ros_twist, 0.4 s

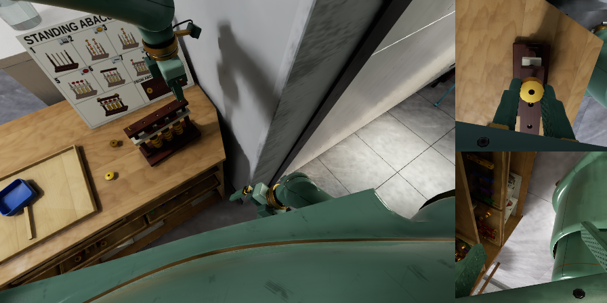R 238 -107 676, 9 56 -82, -63 -61 -48, 110. L 541 21 932, 0 -1 -100, -97 -24 0, 24. Camera 139 -16 1323, 44 -11 -89, -25 -97 0

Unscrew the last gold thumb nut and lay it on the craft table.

right_twist: {linear: {x: 0.000, y: 0.000, z: 0.000}, angular: {x: 0.00, y: 0.00, z: 0.00}}
right_gripper: {position: 0.110}
left_twist: {linear: {x: 0.025, y: 0.040, z: -0.001}, angular: {x: 0.00, y: 0.00, z: -0.30}}
left_gripper: {position: 0.000}
